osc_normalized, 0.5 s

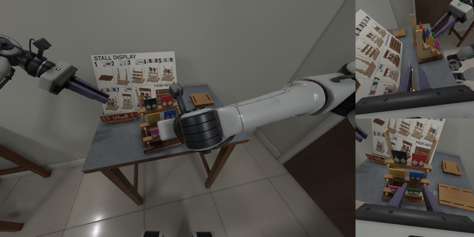R 465 21 918, 69 22 -68, 30 -95 0, 53. L 554 302 972, 15 -69 -70, -98 -22 0, 20. Base. Head 1 44. Camera 152 1 1247, 72 1 -69, 1 -100 0

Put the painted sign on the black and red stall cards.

[0.063, -0.345, 0.243, 0.000, 0.000, 0.000, 0.17, 0.195, 0.009, -0.441, 0.000, 0.000, 0.000, 0.69, 0.000, 0.000, 0.000, 0.000, 0.000]
